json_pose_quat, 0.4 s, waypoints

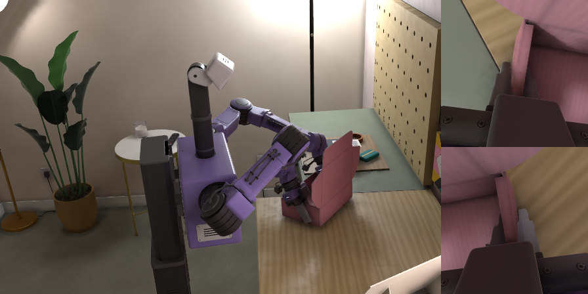R 398 46 28, 35 -38 -85, -72 -69 1, 13. L 568 216 28, 37 -39 -84, -72 -69 0, 13. Base. Camera -7 -1486 1063, 7 90 -42, 99 -11 -8
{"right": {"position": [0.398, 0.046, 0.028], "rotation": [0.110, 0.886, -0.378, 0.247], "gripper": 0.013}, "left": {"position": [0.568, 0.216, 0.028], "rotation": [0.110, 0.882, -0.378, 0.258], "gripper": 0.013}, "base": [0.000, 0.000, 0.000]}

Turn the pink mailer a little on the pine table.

{"right": {"position": [0.399, 0.048, 0.030], "rotation": [0.110, 0.885, -0.375, 0.253], "gripper": 0.028}, "left": {"position": [0.567, 0.214, 0.026], "rotation": [0.109, 0.884, -0.379, 0.252], "gripper": 0.028}}
